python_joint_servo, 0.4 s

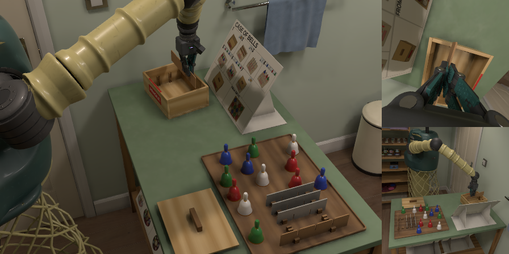R joints 111 5 41 80 -51 -49 -24, 833 66 166, 2 7 -100, -96 27 0, 2. Torso joints 738. Base. Camera -190 -1130 1125, 51 59 -62, 74 -67 -4
arm.servo_j([1.945, 0.093, 0.720, 1.397, -0.890, -0.855, -0.410])
arm.gripper.move(0.002)
torso.move(0.738)
base.move(0.000, 0.000, 0.000)

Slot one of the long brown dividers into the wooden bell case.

arm.servo_j([1.923, 0.058, 0.718, 1.367, -0.890, -0.850, -0.411])
arm.gripper.move(0.000)
